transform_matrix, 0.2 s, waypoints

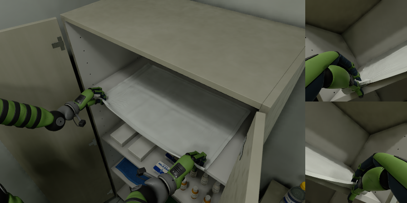R 607 -257 1230, 68 -14 -71, 70 -15 70, 15, tips 15 26 147, 23 56 144, 6 57 144. L 606 261 1232, 69 14 -71, -70 -15 -70, 5, tips 15 -33 147, 23 -53 143, 6 -53 143. Camera 209 -428 1924, 54 50 -68, 66 -75 -3
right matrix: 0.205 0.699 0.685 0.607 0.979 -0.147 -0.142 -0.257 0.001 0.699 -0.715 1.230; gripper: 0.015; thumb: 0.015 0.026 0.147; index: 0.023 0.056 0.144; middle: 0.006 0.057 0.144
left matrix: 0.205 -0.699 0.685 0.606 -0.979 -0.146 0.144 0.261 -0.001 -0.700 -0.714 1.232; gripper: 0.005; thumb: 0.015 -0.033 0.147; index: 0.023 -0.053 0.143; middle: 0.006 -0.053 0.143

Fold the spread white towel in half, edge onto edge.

right matrix: 0.205 0.686 0.699 0.607 0.979 -0.144 -0.146 -0.258 0.001 0.714 -0.701 1.232; gripper: 0.007; thumb: 0.015 0.030 0.147; index: 0.023 0.050 0.144; middle: 0.006 0.052 0.144
left matrix: 0.205 -0.686 0.698 0.607 -0.979 -0.143 0.146 0.263 -0.001 -0.713 -0.701 1.233; gripper: 0.000; thumb: 0.016 -0.043 0.146; index: 0.022 -0.045 0.141; middle: 0.006 -0.048 0.141
